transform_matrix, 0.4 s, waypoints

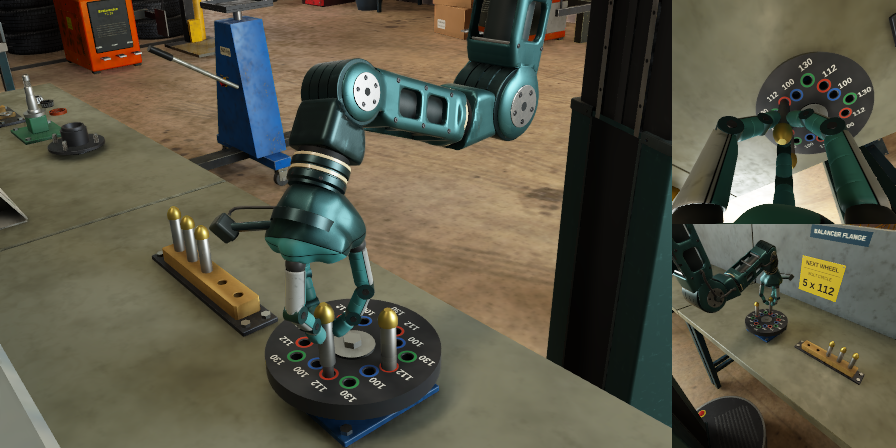R 412 205 129, -2 2 -100, -70 -71 -1, 10, tips 0 -14 152, 11 6 152, -12 7 152. Base. Camera 533 810 547, -20 -88 -44, -97 25 -5
matrix: 0.713 -0.701 -0.016 0.412 -0.700 -0.713 0.024 0.205 -0.029 -0.006 -1.000 0.129; gripper: 0.010; thumb: 0.000 -0.014 0.152; index: 0.011 0.006 0.152; middle: -0.012 0.007 0.152
base: 0.000 0.000 0.000

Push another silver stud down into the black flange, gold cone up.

matrix: 0.713 -0.701 -0.015 0.411 -0.701 -0.713 0.024 0.205 -0.028 -0.007 -1.000 0.120; gripper: 0.031; thumb: -0.001 0.016 0.132; index: -0.023 -0.014 0.120; middle: 0.024 -0.016 0.118
base: 0.000 0.000 -0.001
